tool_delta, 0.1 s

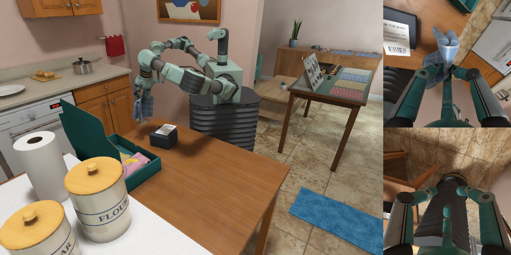R -257 530 1636, 2 98 -17, 80 9 59, 45, tips 0 -31 146, 26 15 147, -26 16 146. L -274 463 1127, -27 94 21, -91 -18 -36, 1, tips 0 8 147, 9 -5 148, -7 -3 147. Base. Camera 710, -1 50 87, 100 1 0

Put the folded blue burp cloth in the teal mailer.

R500500500500500500499t500500500i500500500m500500500 L504527504497496500544t500469477i462521464m537520463 B500500500
